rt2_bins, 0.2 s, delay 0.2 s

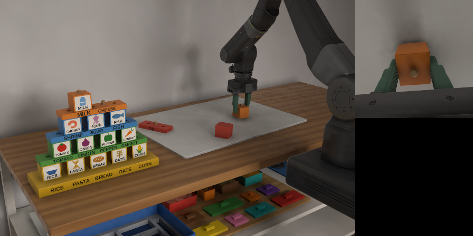R 615 -109 46, 0 0 -100, -12 -99 0, 43. Base. Camera -519 956 541, 78 -53 -33, -55 -83 1

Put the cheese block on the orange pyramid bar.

0 122 159 147 128 128 112 178 128 128 128
